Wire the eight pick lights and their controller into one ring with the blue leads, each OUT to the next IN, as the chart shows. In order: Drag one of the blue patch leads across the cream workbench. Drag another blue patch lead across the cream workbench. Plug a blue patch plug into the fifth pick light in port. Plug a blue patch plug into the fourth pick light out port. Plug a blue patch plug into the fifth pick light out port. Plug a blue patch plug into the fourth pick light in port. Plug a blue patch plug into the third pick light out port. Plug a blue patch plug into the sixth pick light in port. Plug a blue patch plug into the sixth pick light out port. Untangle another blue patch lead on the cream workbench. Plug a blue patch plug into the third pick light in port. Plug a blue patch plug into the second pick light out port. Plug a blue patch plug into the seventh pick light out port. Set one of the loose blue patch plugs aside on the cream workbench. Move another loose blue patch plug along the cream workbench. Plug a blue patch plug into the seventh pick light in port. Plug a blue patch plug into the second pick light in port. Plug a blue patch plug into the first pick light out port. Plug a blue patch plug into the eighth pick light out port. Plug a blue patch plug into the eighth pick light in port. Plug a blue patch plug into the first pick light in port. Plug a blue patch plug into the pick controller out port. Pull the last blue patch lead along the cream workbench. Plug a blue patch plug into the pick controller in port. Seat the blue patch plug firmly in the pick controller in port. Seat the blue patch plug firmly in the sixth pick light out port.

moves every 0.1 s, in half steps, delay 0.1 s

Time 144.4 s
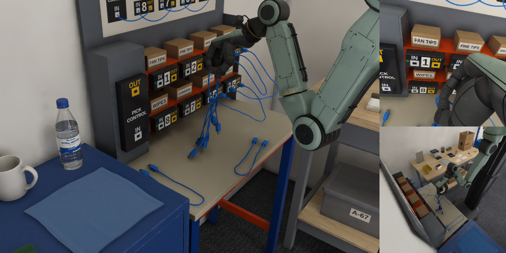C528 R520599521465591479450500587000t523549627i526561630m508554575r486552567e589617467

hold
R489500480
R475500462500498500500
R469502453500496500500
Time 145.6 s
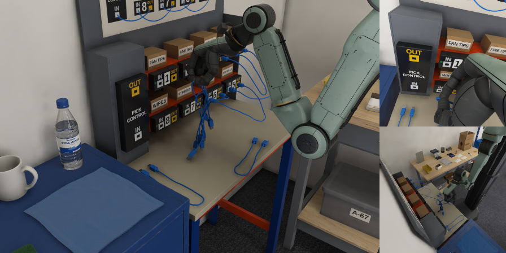C528 R505599498466591477444500583000t523549627i526561630m508554575r486552567e585618458

R475496462499496502500
R477496463500496500500
R476496465500496500500
R476496467498496499500
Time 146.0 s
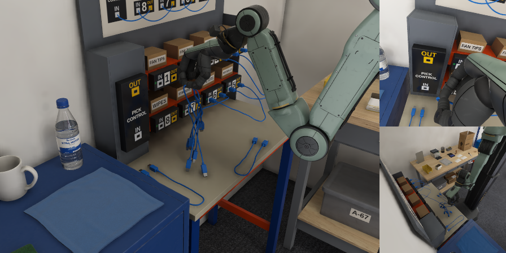C528 R499599490467591476442500581000t523549627i526561630m508554575r486552567e582618456

R477496469500496500500
R479496470500496500500
R481498470499496502500
R488498482
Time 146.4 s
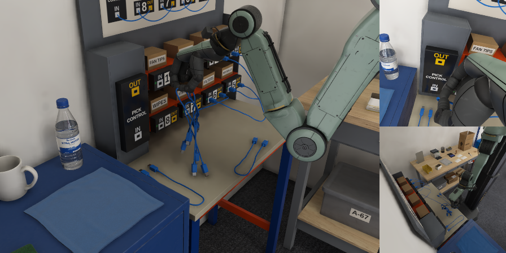C528 R494598483468591475439500579000t523549627i526561630m508554575r486552567e580617455

hold
hold
hold
hold
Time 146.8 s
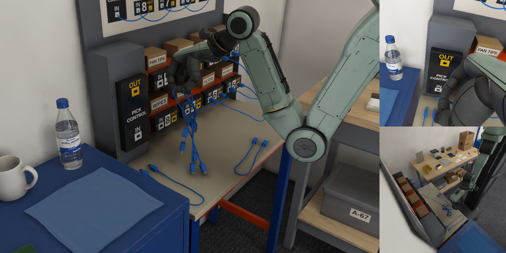C528 R493598482467591475439500579000t523549627i526561630m508554575r486552567e580617455

hold
hold
hold
hold
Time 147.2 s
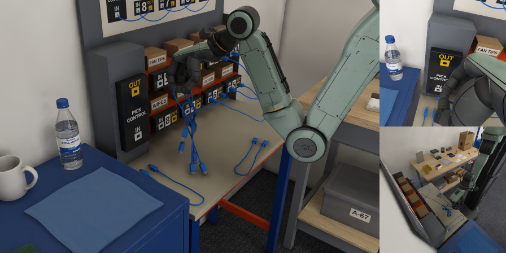C528 R493598482467591475439500579000t523549627i526561630m508554575r486552567e580617455

hold
hold
hold
R501496502
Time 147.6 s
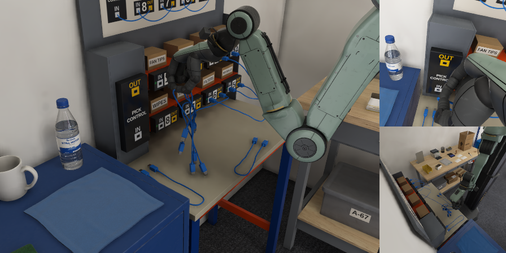C528 R493598482467591475439500579000t523549627i526561630m508554575r486552567e580617455

R506482518495500505500
R511466538491500512500
R515452554488500515500
R519444563485500517500
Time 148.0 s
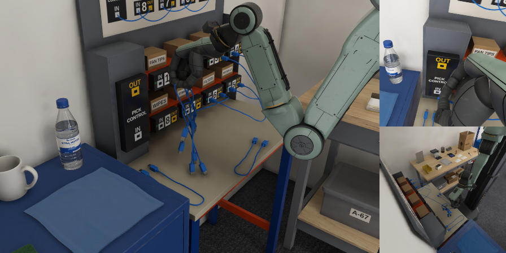C528 R494593487462588471439500579000t523549627i526561630m508554575r486552567e578616460

R518444565485500519500
R518448565487500519500
R516458564488500515500
R513470561491500510500
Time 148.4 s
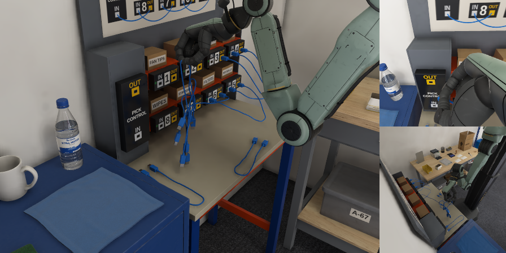C528 R498581501451578462439500579000t523549627i526561630m508554575r486552567e578613473

R509482558496500507500
R509492554
R508500550
R505504545
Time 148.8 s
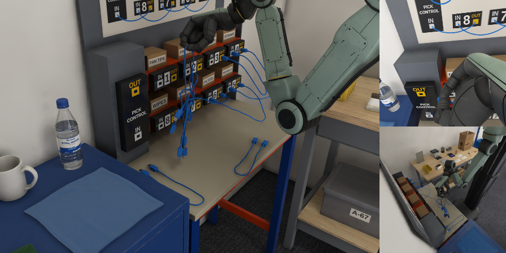C528 R500577514448575459438500579000t523549627i526561630m508554575r486552567e579610480

R506510541
R507518537501500498500
R507526522503498495500
R508534508506496493500
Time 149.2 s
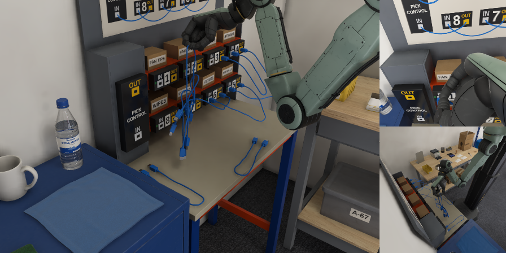C528 R501581522449575459438500578000t523549627i526561630m508554575r486552567e580610482

R511540497506494493500
R513542489508492492500
R519544482508490492500
R525548478508488492500
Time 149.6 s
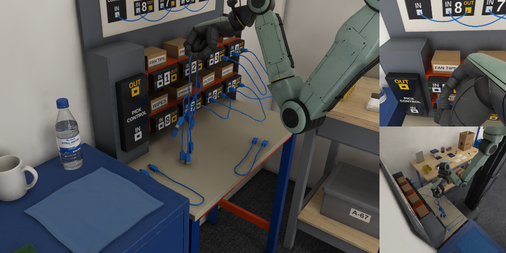C528 R504590521456580460433500575000t523549627i526561630m508554575r486552567e584613477

R530552473508486492500
R531554469508484492500
R532558463508480492500
R534560459508478492500
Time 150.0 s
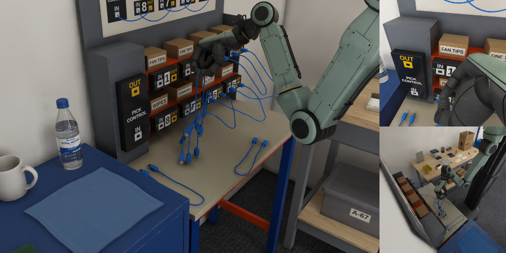C528 R511602515465585461425500567000t523549627i526561630m508554575r486552567e590617468

R532562457508476494500t502516491i503484489
R531562454508474494500t502512494i503487492m500501499
R524562448508474494500t501508497i502491495r500500499
R515558442507474496500t501507497
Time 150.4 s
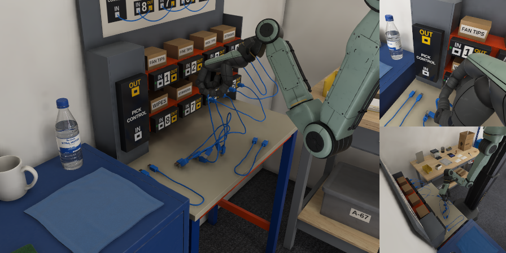C528 R519616505477589462414500552000t522548628i525561630m508554575r486552567e597620457

R508556438505474497500m500500501r499500500
R503554435505476497500t501508496r500500501
R499550434505476497500
R496544435504478499500t501509495i502490493
